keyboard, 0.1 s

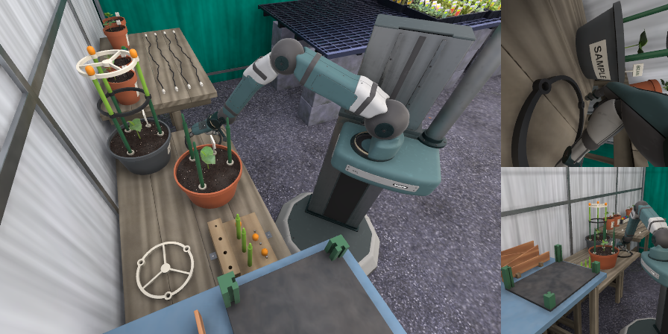R -229 772 901, -14 82 56, -98 -5 -18, 82, tips 16 -26 117, 22 109 123, 5 33 83. Base. Camera 813, 1 74 67, 100 -1 0

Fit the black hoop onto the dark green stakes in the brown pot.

> f2 i2 q1 x1
